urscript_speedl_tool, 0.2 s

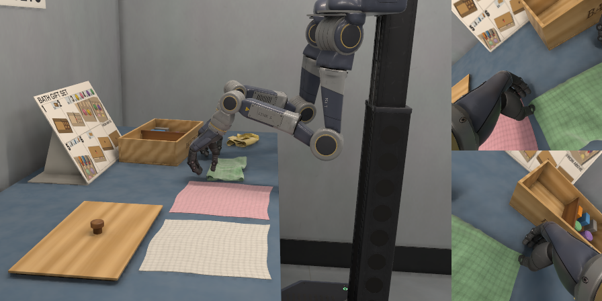R -42 446 1658, 16 98 -10, -98 17 9, 26, tips 15 26 124, 21 67 125, 4 68 125, -12 68 122, -27 70 109. L -54 438 1434, 15 99 7, 99 -14 -9, 26, tips 15 -26 125, 21 -67 125, 4 -67 125, -12 -68 122, -27 -70 109. Base. Camera 475, 0 26 97, 100 -2 0

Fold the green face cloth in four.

speedl(in_tool([0.006, 0.003, -0.044, -0.15, 0.01, -0.01]), a=5) # right
rq_move(185) # right
set_thumb([0.000, 0.000, 0.000]) # right
set_index([0.000, 0.000, 0.000]) # right
set_middle([0.000, 0.000, 0.000]) # right
set_ring([0.000, 0.000, 0.000]) # right
set_little([0.000, 0.000, 0.000]) # right
speedl(in_tool([0.004, -0.002, -0.061, 0.16, 0.00, 0.02]), a=5) # left
rq_move(185) # left
set_thumb([0.000, 0.000, 0.000]) # left
set_index([0.000, 0.000, 0.000]) # left
set_middle([0.000, 0.000, 0.000]) # left
set_ring([0.000, 0.000, 0.000]) # left
set_little([0.000, 0.000, 0.000]) # left
set_base([0.000, 0.000, 0.00])
